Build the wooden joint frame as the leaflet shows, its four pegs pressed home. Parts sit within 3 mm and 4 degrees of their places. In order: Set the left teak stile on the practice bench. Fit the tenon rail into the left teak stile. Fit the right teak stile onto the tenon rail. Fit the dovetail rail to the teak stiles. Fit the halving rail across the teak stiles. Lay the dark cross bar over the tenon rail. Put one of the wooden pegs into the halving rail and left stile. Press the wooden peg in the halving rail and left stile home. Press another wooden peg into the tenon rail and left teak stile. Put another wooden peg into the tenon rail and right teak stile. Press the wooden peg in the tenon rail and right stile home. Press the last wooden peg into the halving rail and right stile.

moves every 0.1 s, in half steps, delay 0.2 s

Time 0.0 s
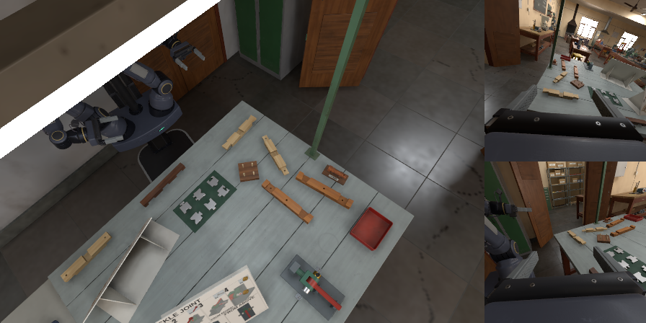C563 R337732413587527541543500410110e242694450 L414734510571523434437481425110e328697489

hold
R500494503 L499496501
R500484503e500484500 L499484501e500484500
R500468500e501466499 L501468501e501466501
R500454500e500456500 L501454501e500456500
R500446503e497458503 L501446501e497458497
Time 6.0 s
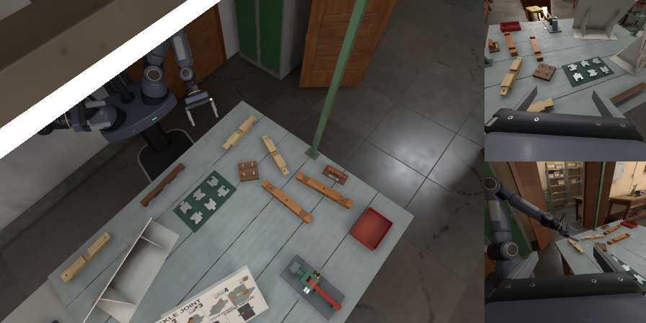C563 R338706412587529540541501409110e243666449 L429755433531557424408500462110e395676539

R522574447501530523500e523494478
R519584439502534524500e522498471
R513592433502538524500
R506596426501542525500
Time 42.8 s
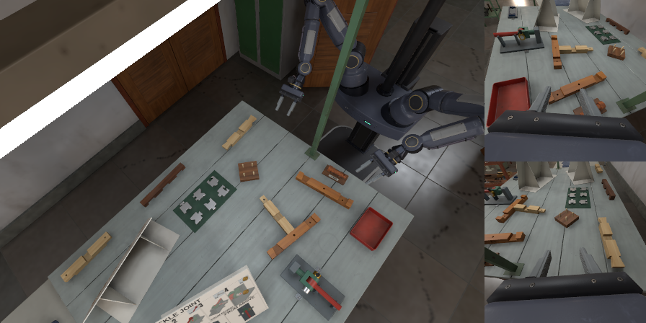C563 R526770455453557433418500557056e569686552 L604770362426557466458500591056e713693382

B463566433
B464565434
B465562437
B466560439
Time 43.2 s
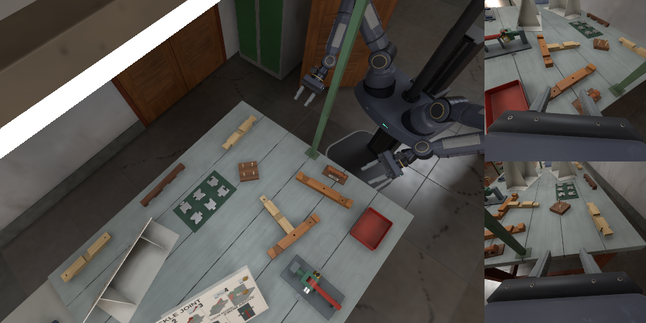C563 R550770470441558444431500572056e611686557 L609770363420557481476500597056e720693362

B468556442
B470551447
B473547452
B475543456
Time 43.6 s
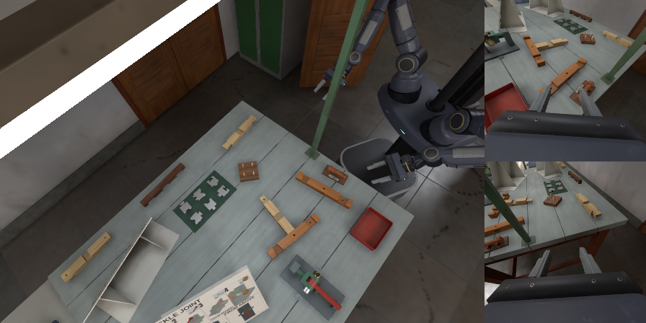C563 R575770480432557455445499583056e650686555 L614770364418557495494500600056e723693344

B478538461
B481531468
B484527473
B487520479
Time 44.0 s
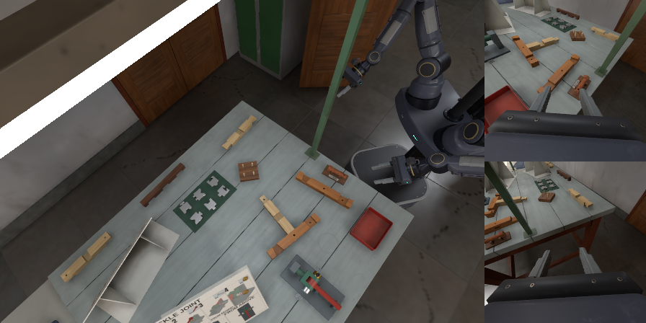C563 R594770483426557464456499590056e678686548 L617770364418557506507500600056e723693330

B491514485
B495508491
B497505497
B492508500
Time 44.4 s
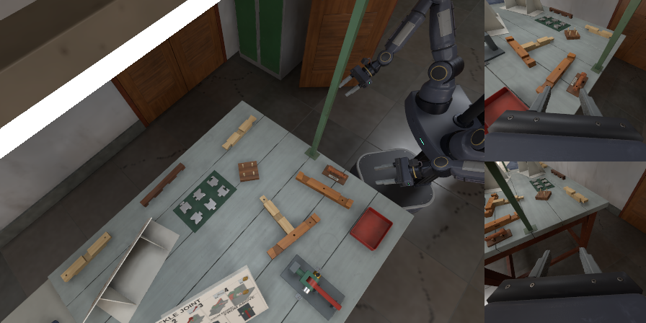C563 R603770485424557469462499592056e692686544 L619770364419557511513500599056e722693323

B483518500
B473529500
B465538500
B460543500
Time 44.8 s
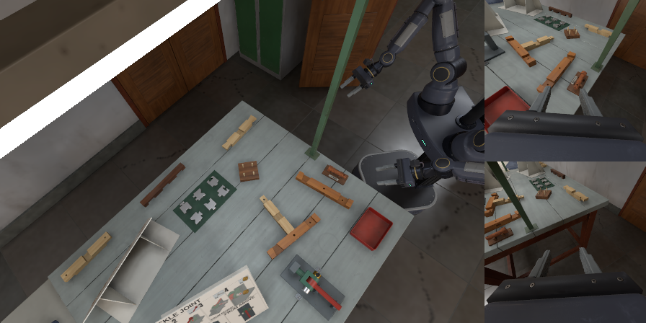C563 R607771483424558469462500593056e697686540 L622770362419558511514500599056e726693319

B457546499
B457546500
B460543500
B467536500
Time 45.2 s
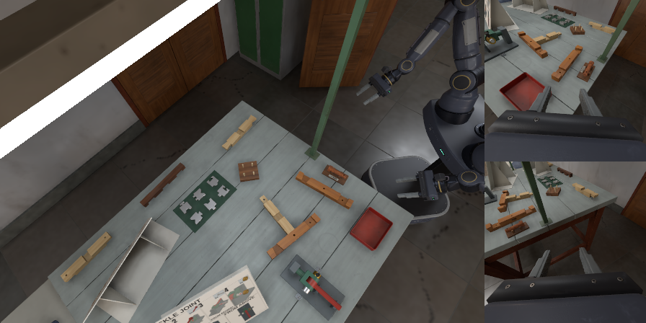C563 R625770468424558470462500593056e714686526 L640770346419557511514500599056e743693305

B474528500
B484517500
B494508500
B501508500
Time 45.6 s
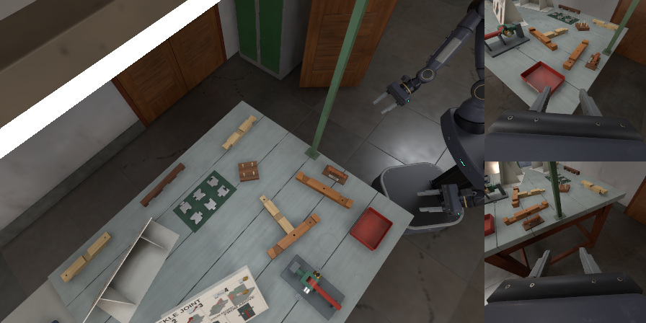C563 R642770453424557470462499593056e730686512 L657770332419557512514500599056e759693291

B505516500
B507528500
B510538500
B512547500
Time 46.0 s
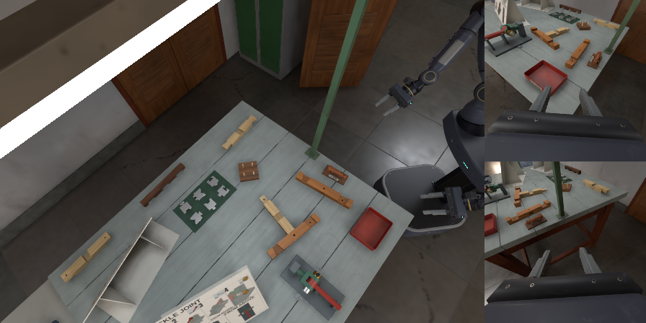C563 R642771451424557469463500593056e732686508 L657770329419557511514500599056e760693287

R503498497500500500500 B514554500
B516561500
R503498497 B518565500
B518567500
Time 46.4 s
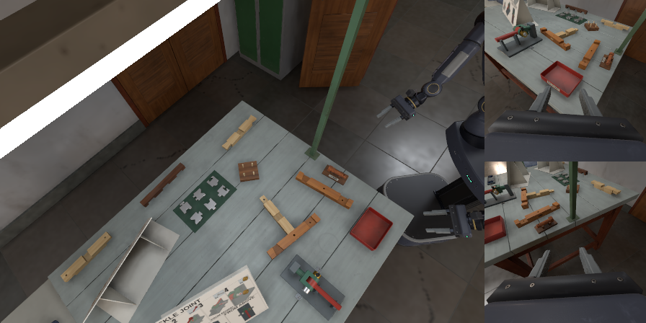C563 R640770431424557469462500593056e729686489 L655770310419557511514500599056e758693268

B518568499
B518568499
B517564500
B516561500
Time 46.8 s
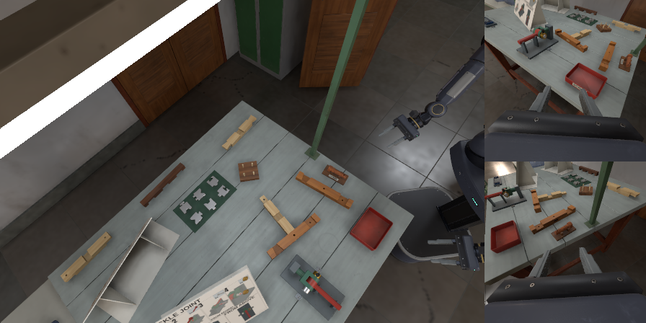C563 R636770402424558469463500593056e725686460 L651770281419557512514500599056e754693239

B514553500
B512546500
B510537500
B507526500
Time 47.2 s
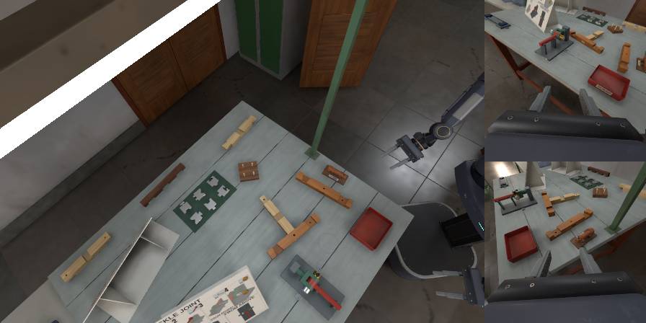C563 R633770376424558470463500593056e722686435 L648770255419557512514500599056e751693214

B504515500
hold
hold
hold
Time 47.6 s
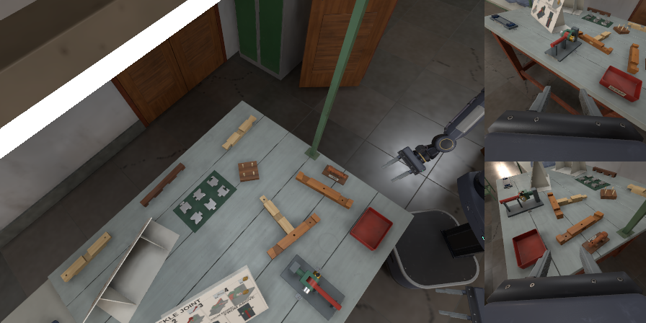C563 R631770364424558470463500593056e721686423 L646770243419557512514500599056e749693202

hold
hold
hold
hold
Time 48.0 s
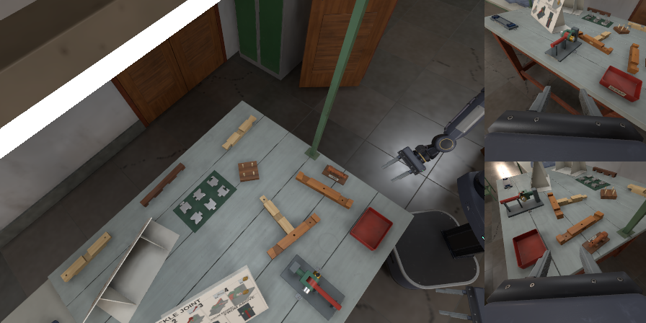C563 R631770365424557469463500593056e720686423 L646770244419557512514500599056e749693202

R494502499500504500510
R484508496500510500500
R471516493500520500500
R457524490499528498500
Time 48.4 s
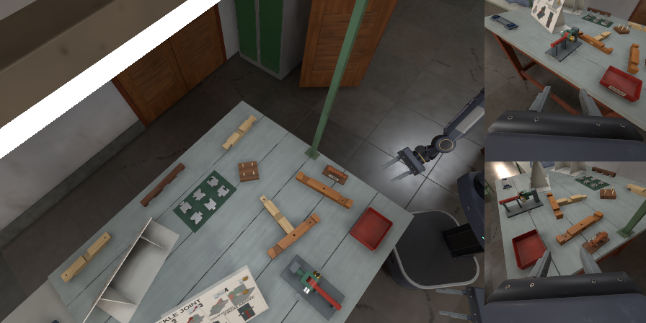C563 R630771364424558471464500593056e720686423 L646770244419557512514500599056e749693202

R447528488499532498500
R443532487500536498500
R443534487501538496500
R443534487501540496500
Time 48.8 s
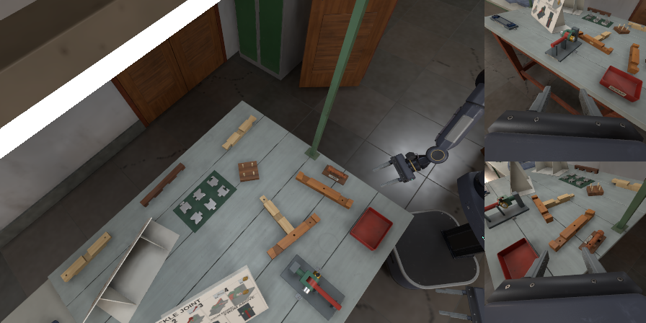C563 R621776362420558486483501599066e706690419 L646770244419557512514500599056e749693202

R442532487500538498500
R443532487500538498500
R444534485499538498500
R444534485499538498500
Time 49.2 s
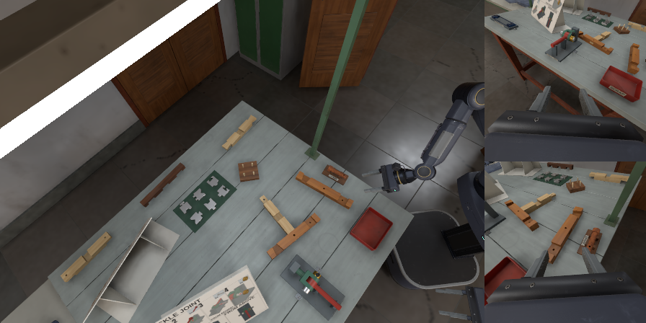C563 R608783360420560508510501599066e689699410 L646770244419557512514500599056e749693202

R445532487500538498500
R446532485500538498500
R450530486500536498500
R456526488499532498500
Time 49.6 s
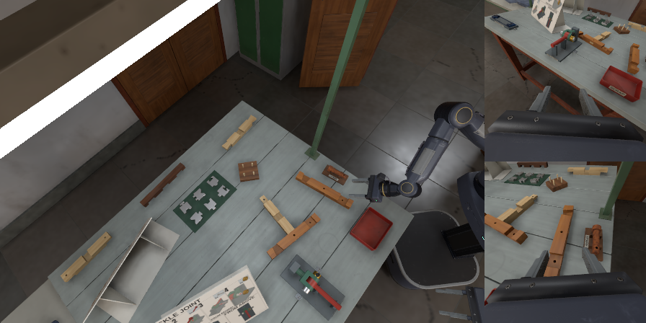C563 R596790357427562529537500593066e675710398 L646770244419557512514500599056e749693202

R469518493498522500500
R481512496500514500500
R492504498
R498500500500502500500
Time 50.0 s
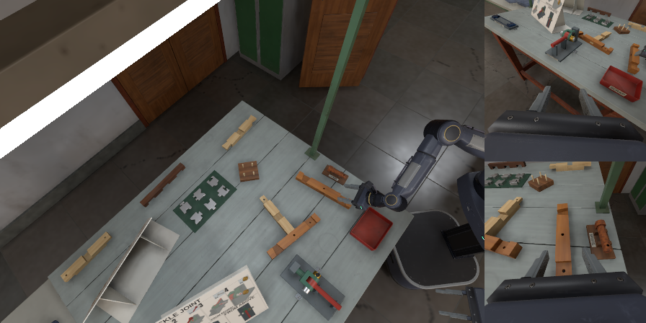C563 R588796354435563542555500584066e667720385 L646770243419557512514500599056e749693202

hold
hold
hold
hold
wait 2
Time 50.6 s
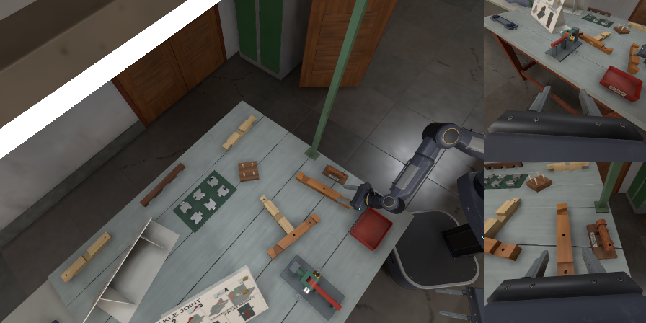C563 R587796354436563544556500583066e666722383 L646770243419557512514500599056e749693202

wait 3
R497504505
R488512509
R474526516
R464536521500500502500
R469542519
R478542515
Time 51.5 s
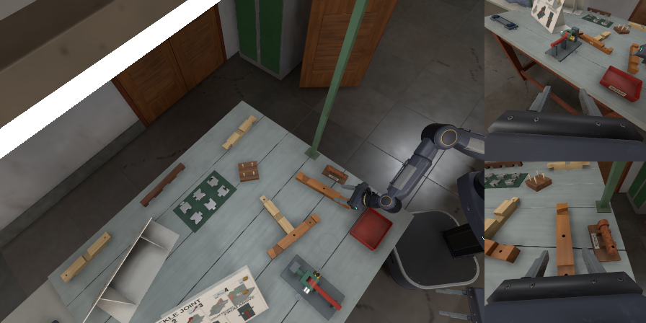C563 R584799355436563544556500583066e665724383 L646770243419557512514500599056e749693202

R488534509
R495524505
R500510502
R501502502
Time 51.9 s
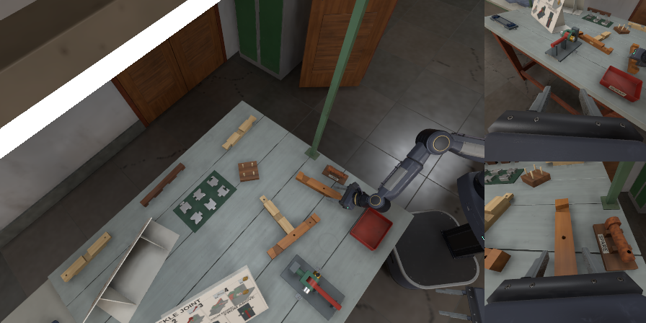C563 R578808359436563544556500583066e664732382 L646770243419557512514500599056e749693202

hold
R502498500500500500460
R502498500500500500460
R502498500500500500460
hold
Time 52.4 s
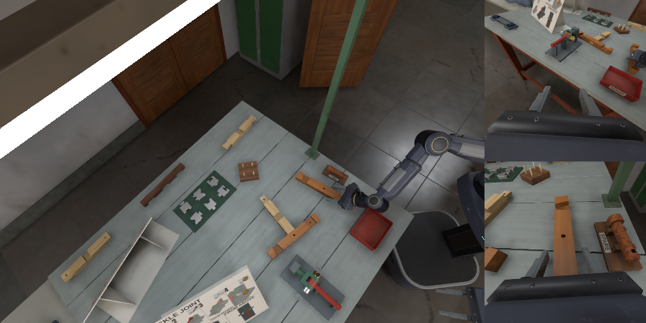C563 R578809359435563544556500583066e663733382 L646770243419557512514500599056e749693202

R502498500500500500460
R502498500500500500460
R502498500500500500490
R502498500500500500490
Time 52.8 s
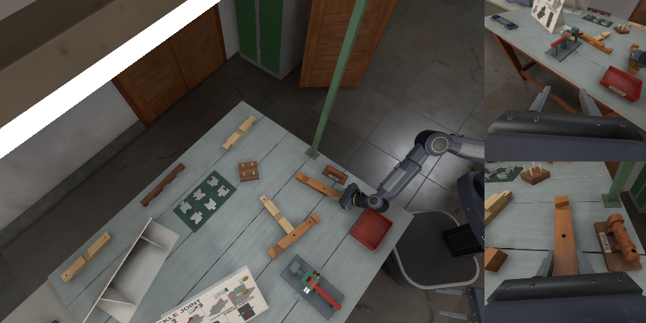C563 R578809359436563544556500583040e663733381 L646770243419557512514500599056e749693202

R502498500500500500490
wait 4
R501486502
R501470502
R505442503500498502500
R516422504500492502500
R536424506500482500500
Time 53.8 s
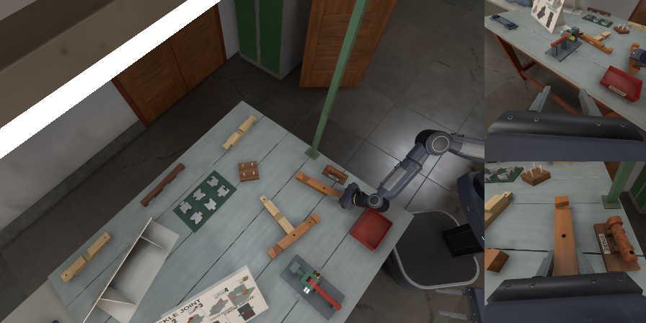C563 R578807359436563544556500583040e664731382 L646770243419557512514500599056e749693202

R555436509500472500500
R567452511500466500500
R572460510500462500500e553440574
R572466510502462500500
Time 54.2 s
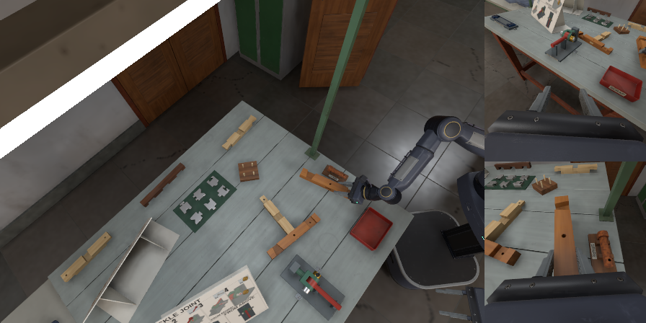C563 R584793359431563535546501589040e669717391 L646770243419557512514500599056e749693202

R572466510500462500500
R572466508500462500500
R574464509500462502500
R574466509500462502500
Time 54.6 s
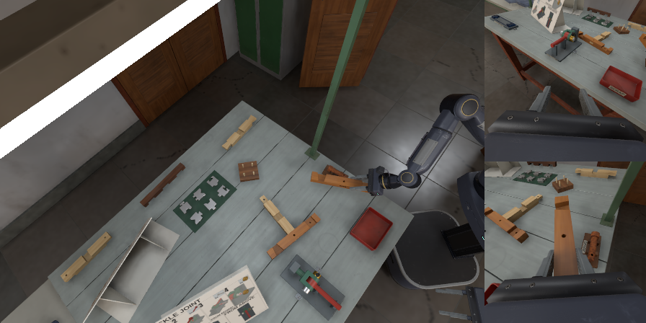C563 R599785361424563516520500598040e682705405 L646770244419557512514500599056e749693202

R572464508500464500500
R574464509500462500500
R574464509500462500500
R570468510500466500500
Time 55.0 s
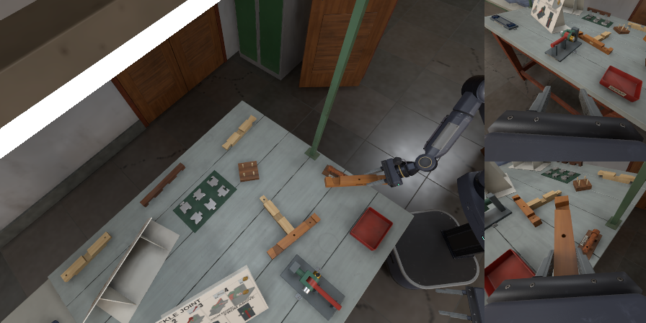C563 R614778363422563495494500600040e698693414 L646770244419557512514500599056e749693202

R562472506500470500500
R546480505500478500500
R528486504500486500500
R514492503
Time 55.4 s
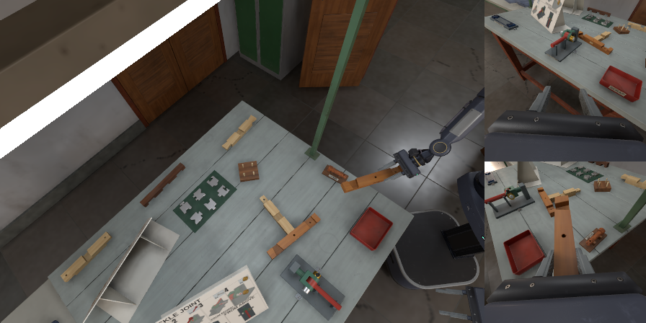C563 R628772364426563476469500595040e716684418 L646770244419557512514500599056e749693202

R506496501500498502500
hold
hold
hold
